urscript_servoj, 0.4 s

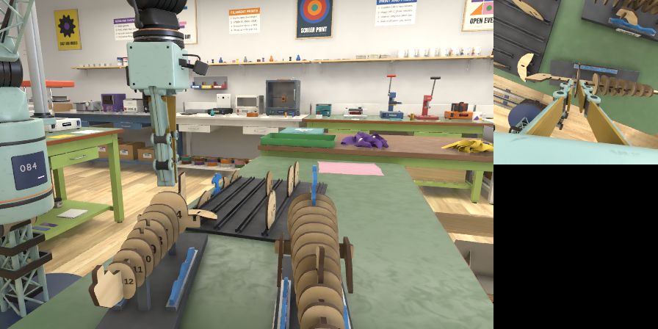R joints 20 48 86 1 46 -35, 860 -295 202, 0 1 -100, 26 -97 -1, 13. Torso joints 150. Camera 1202 -857 363, -29 93 -22, 95 30 0
servoj([0.3450, 0.8411, 1.5053, 0.0121, 0.7968, -0.6175])
rq_move(236)
set_torso([0.150])

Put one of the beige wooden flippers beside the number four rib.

servoj([0.2470, 0.7494, 1.6636, -0.0281, 0.6826, -0.2410])
rq_move(223)
